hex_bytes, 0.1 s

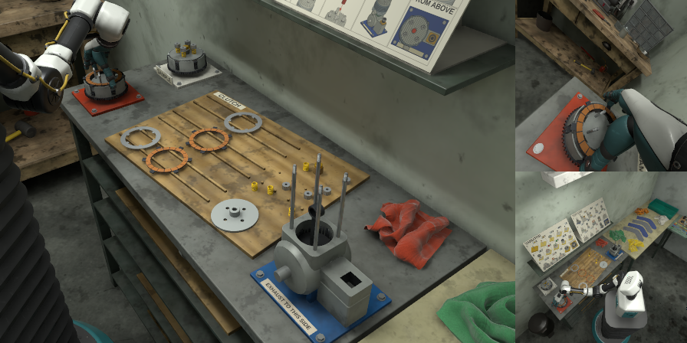R -441 690 1331, -1 100 3, -65 -3 76, 96, tips 15 -22 119, 23 118 119, 3 106 123, -16 134 108, -28 101 104. Base. Camera 759, 0 61 79, 100 0 0

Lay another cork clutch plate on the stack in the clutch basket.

7FD7FF812800800800000800800800800800800800800800800800800800800800800800800
